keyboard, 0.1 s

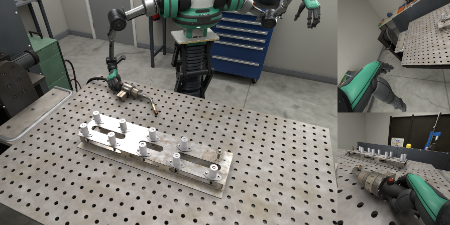R -316 891 1309, 47 78 -42, -24 -35 -91, 14, tips 17 35 123, 19 75 125, 4 54 123, -12 62 121, -28 65 109. L 731 456 1308, 0 100 0, -26 0 97, 96, tips 15 12 123, 21 -106 124, 4 -106 125, -13 -107 122, -28 -104 102. Base. Camera 916, 0 64 77, 100 0 0

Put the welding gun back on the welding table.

R> thumb 0 -1 0 index 0 1 0 middle 0 1 0 little 0 2 0
